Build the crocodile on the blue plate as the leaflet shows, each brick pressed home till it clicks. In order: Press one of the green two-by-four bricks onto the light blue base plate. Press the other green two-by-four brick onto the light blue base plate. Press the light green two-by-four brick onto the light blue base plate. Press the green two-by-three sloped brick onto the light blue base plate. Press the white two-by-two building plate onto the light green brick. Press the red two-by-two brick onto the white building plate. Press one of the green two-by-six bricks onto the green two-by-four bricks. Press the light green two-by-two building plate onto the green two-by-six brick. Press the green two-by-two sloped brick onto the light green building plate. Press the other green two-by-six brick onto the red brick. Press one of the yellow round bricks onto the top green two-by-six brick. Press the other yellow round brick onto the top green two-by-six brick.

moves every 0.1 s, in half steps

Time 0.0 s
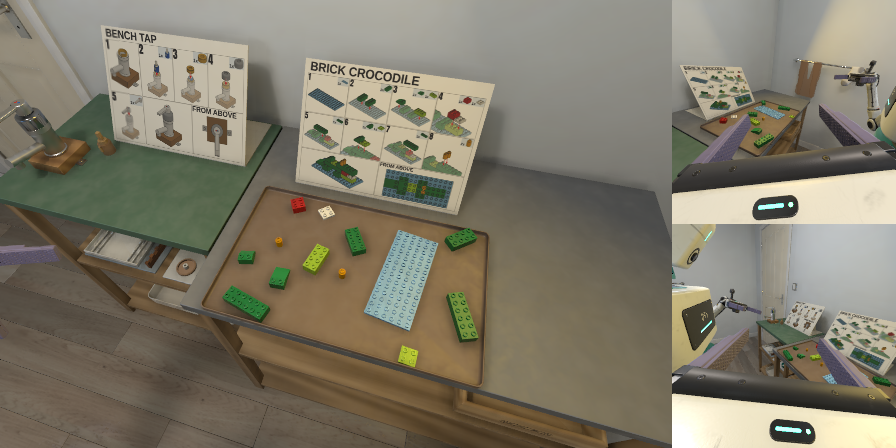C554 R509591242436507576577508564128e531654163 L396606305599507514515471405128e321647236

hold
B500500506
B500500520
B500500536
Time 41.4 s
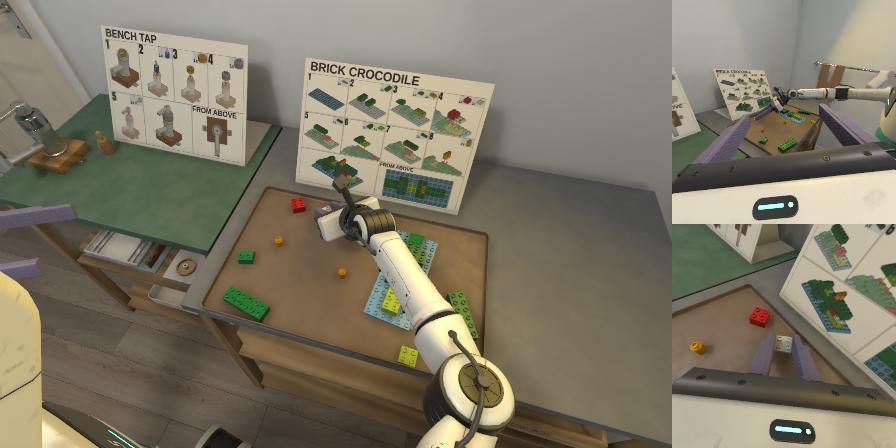C554 R489668389464564568589500546031e535614272 L395606326596507526527471408128e329647248

R503452497500502500500
R516442478497514499500
R527444457497526499500e557452468
R539454436500532500500e566466452
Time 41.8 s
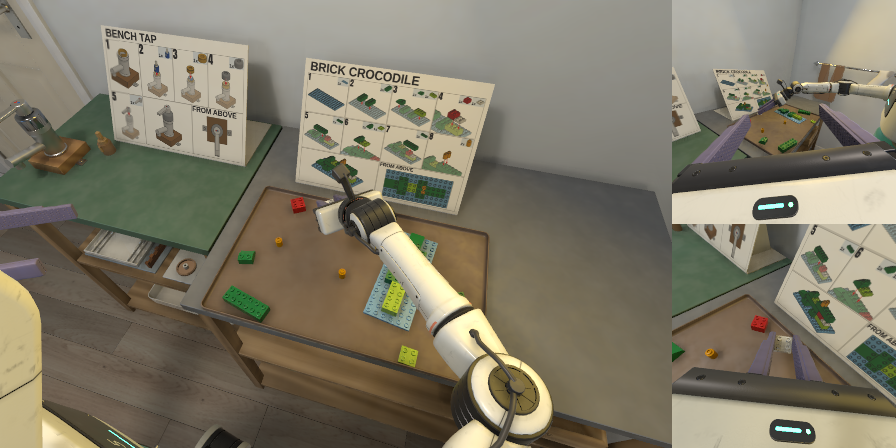C554 R492657384472564571593499537031e543606268 L395606326596507526527471408128e329647248

R546470419500534500500
R552480410498536501500
R556486409499536503500
R555492407500534500500
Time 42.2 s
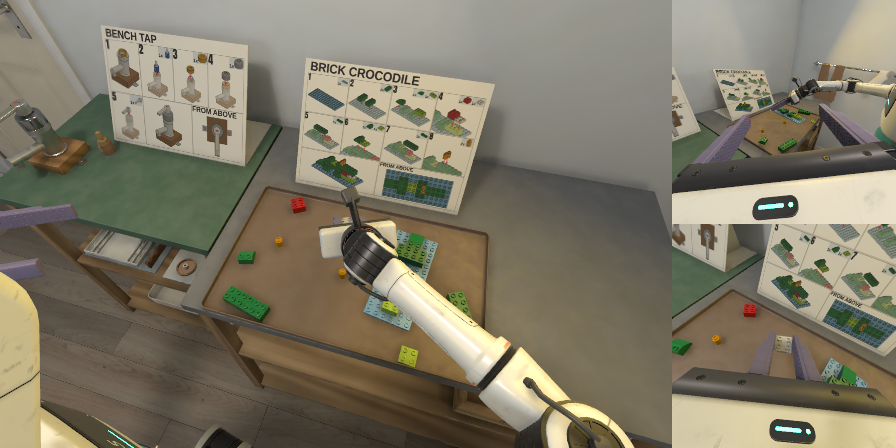C554 R503651365491564576599500512031e556604255 L395606326596507526527471408128e330647248

R554500405498534501500
R554506405498534501500e532508447
R556510405497534499500e527504450
R556518405497536499500e522510454
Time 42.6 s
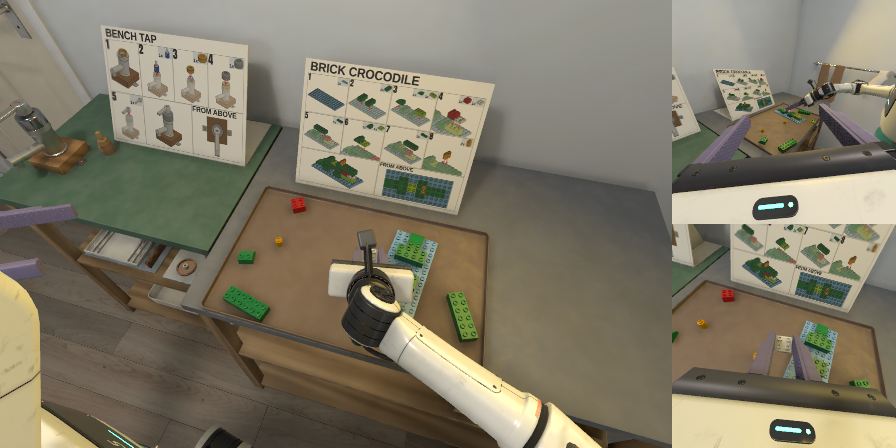C554 R515651344510564576599500487031e564606243 L395606326596507526527471408128e330647248

R555524407498538501500e514518461
R544532424498536501500e507522477
R531538449497530499500e499522496
R516530473497518499500
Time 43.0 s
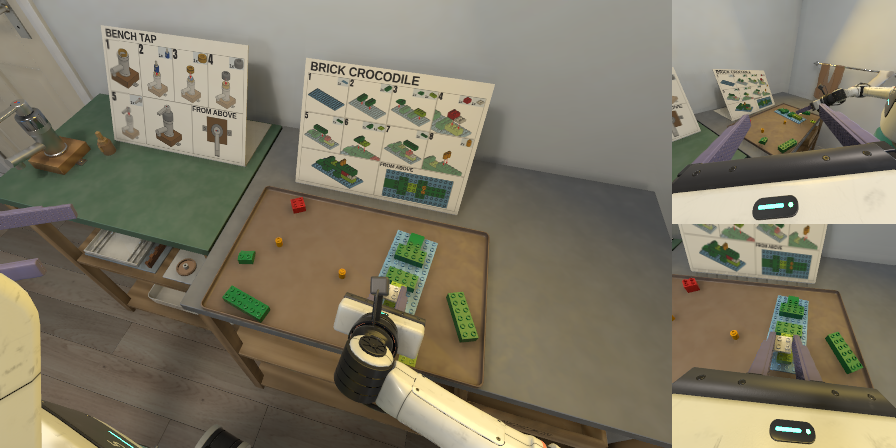C554 R524657328529564571593501462031e566610237 L395606325596507526527471408128e329647248

hold
R501504497
hold
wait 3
R500502500
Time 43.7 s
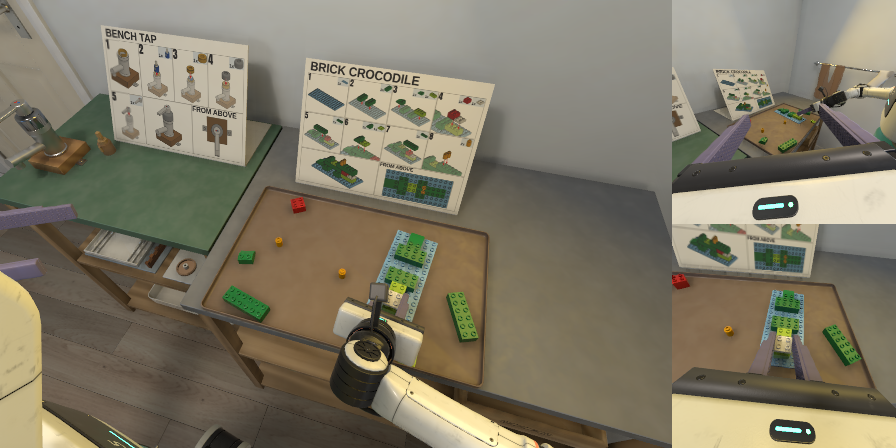C554 R525659327531564570592500460031e566611237 L395606326596507526527471408128e329647248

hold
R500502500
hold
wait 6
R500498500
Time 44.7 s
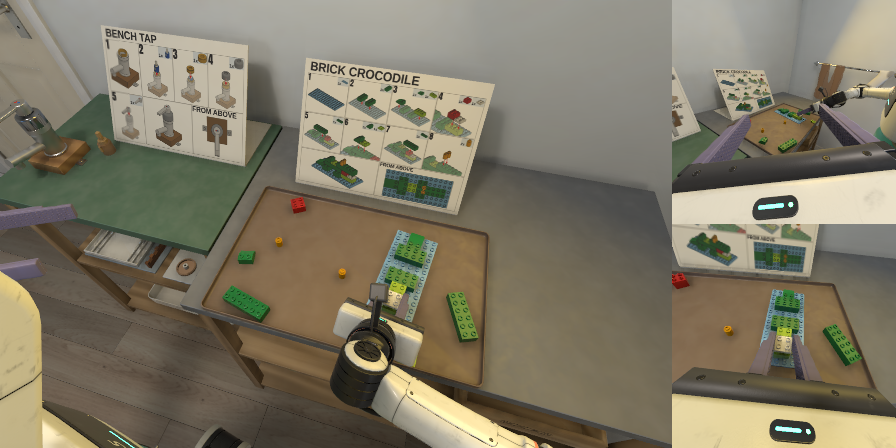C554 R525659327531565570592500460031e566611237 L395606326596507526527471408128e329647248

hold
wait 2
R500502500
R499504498500498500500
R499506498
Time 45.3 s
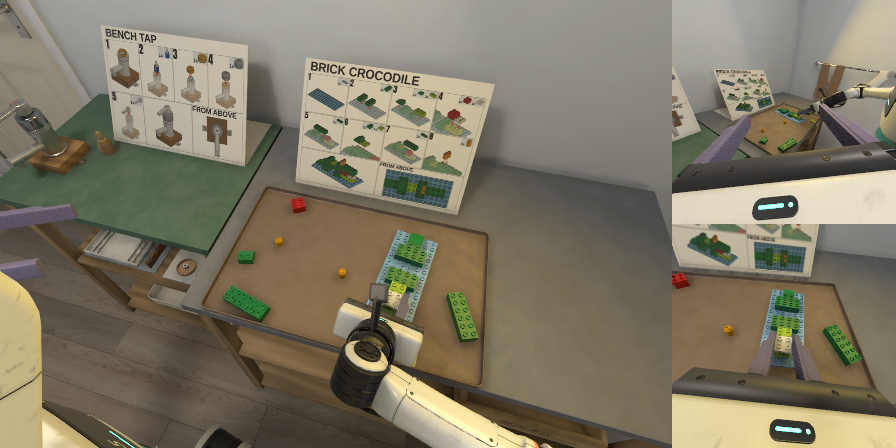C554 R525659327531564570592500460031e566611237 L395606326596507526527471408128e329647248

R499506498
R500508500
R500510500
R500512500
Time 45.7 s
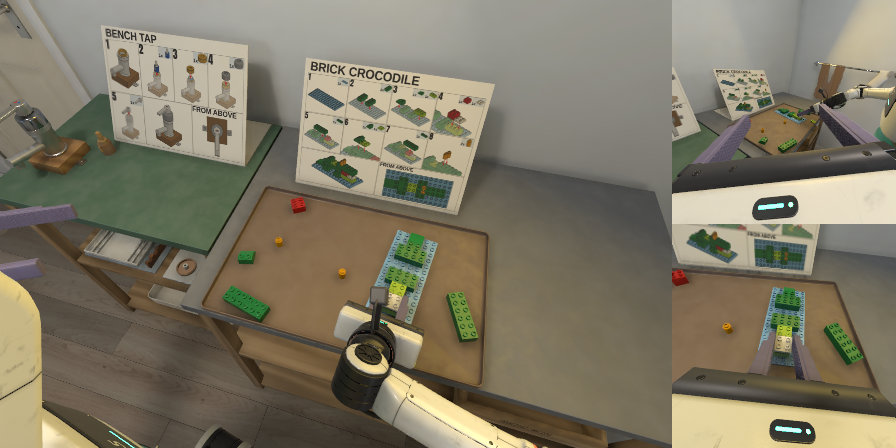C554 R525661327530564570592500460031e566612236 L395606326596507526527471408128e329647248

R498510501
R500510500
hold
hold
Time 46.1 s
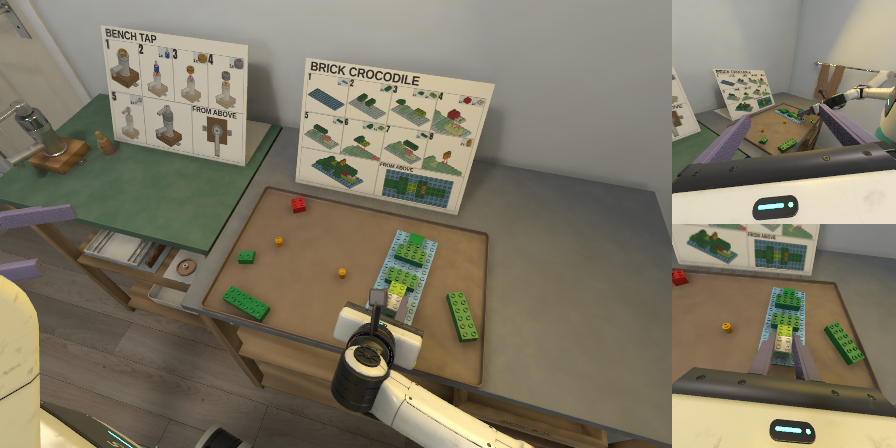C554 R525661327530564571592500460031e566612236 L395606325596507526527472408128e329647248

R500520500
R500530500496500501500
R500528500494500502500
R499528498
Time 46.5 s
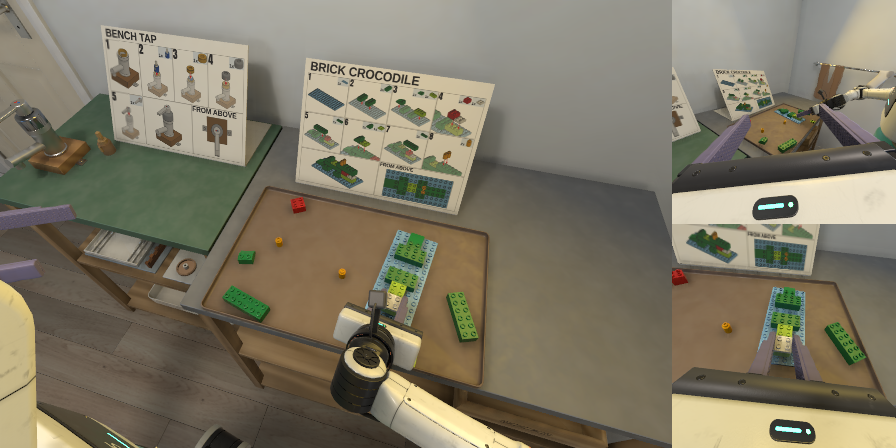C554 R525662327531563571592500460031e566613236 L395606325596507526527472408128e329647248

R499528498491500505500
hold
R499520498494500502500
R499512498496500501500
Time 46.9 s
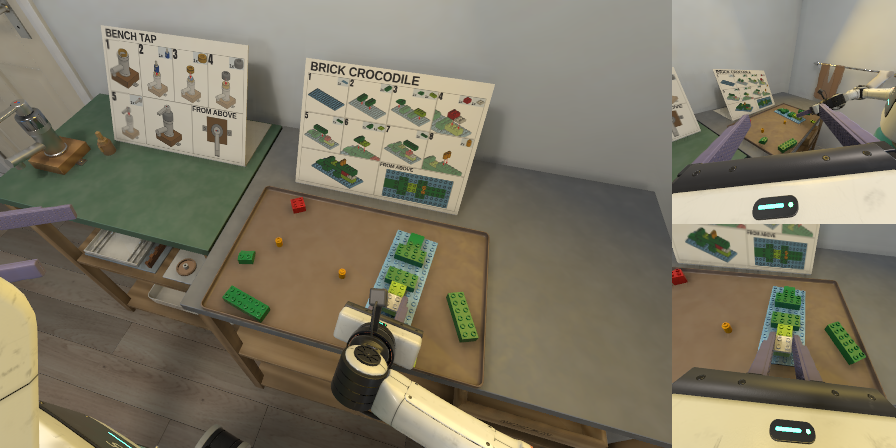C554 R525662327530564570592500460031e566613236 L395606325596507526527472408128e330647248

R499510498498500501500
hold
hold
R499506498498500501500
R500502500500500500511
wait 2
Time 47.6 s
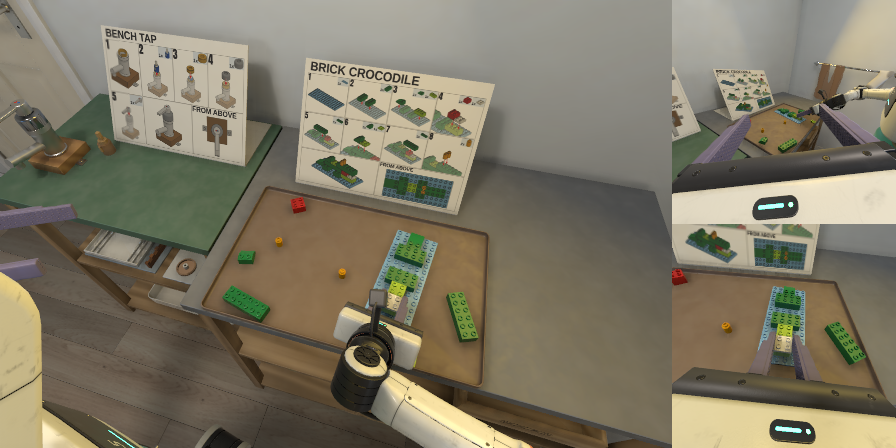C554 R525662327531564571592500460031e566613236 L395606326596507526527471408128e329647248

hold
hold
hold
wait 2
R498476501
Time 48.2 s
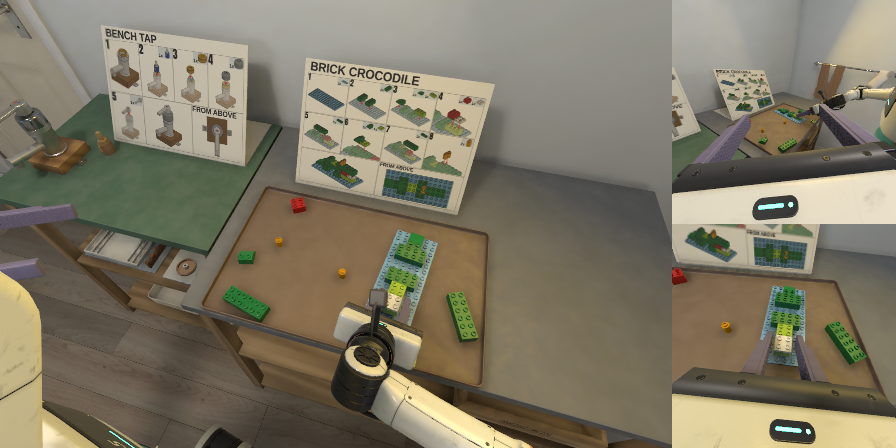C554 R525662327531564571592500460042e566613236 L395606326596507526527471408128e329647248

R494452506500496500500e506470504
R474446534500486500500e497466522
R452456563500476500504e485474541
R437470581500474500500e475486555
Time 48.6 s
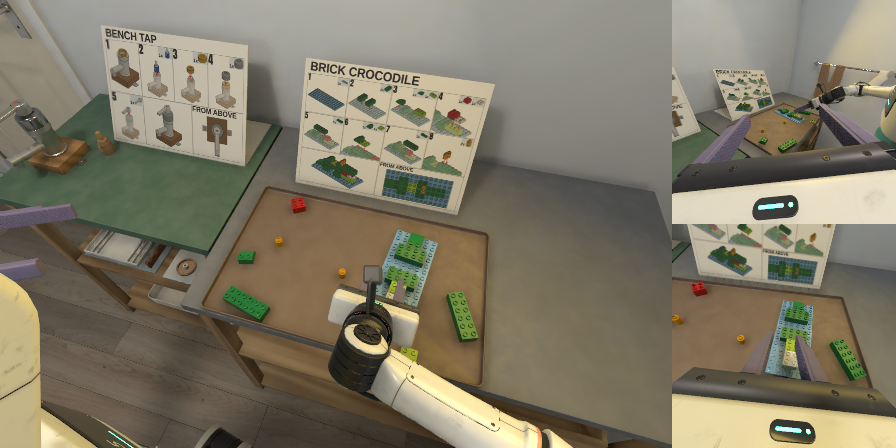C554 R519652334523564573595500469042e565607241 L395606326596507526527472408128e329647248

R434480584500476500500e466490562
R432488585500478500500e464494561
R432494587500478500500e458496561
R432498587502478499500e454496558
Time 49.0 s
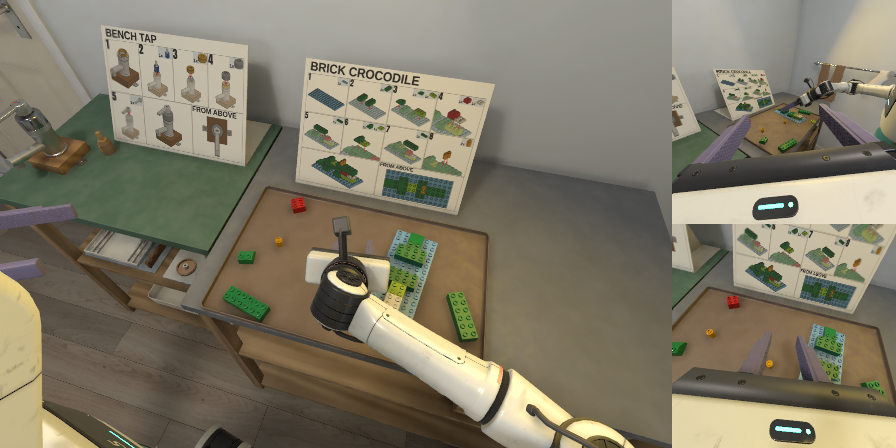C554 R504649353511565576599500486046e556605255 L395606326596507526527471408128e329647248

R434502584502478499500
R434506584500478500500
R432506587501478502500
R432510585503478501500
